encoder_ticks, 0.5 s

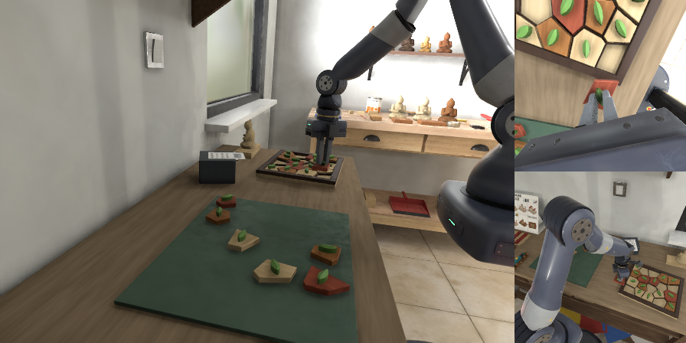R joints 23 41 92 1 48 33, 469 -169 93, 0 1 -100, -83 -55 -1, 12. Torso joints 535. Base. Camera 424 788 344, 24 -92 -30, -96 -26 5
2308,2512,3091,2057,2590,2425,12,535,0,0,2048

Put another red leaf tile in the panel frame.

2393,2568,3042,2051,2581,2336,0,535,0,0,2048
